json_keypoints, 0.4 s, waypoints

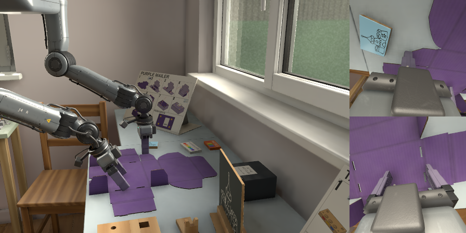R 297 -63 20, 49 11 -87, 22 -98 0, 94. L 356 192 12, 0 0 -100, 22 -98 0, 0. Base. Camera 453 -1025 525, 2 96 -29, 100 -2 -1
{"right": {"points": [238.4, -75.9, 123.8, 285.0, -7.5, 20.0, 309.5, -118.6, 20.1]}, "left": {"points": [356.4, 191.6, 132.0, 358.6, 181.9, 12.0, 354.3, 201.4, 12.0]}, "base": [0.0, 0.0, 0.000]}

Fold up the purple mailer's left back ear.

{"right": {"points": [238.8, -76.1, 118.3, 284.6, -8.1, 13.8, 309.2, -119.5, 14.4]}, "left": {"points": [357.4, 183.2, 145.1, 359.8, 173.0, 25.1, 355.5, 192.9, 25.1]}, "base": [0.2, -0.1, 0.000]}
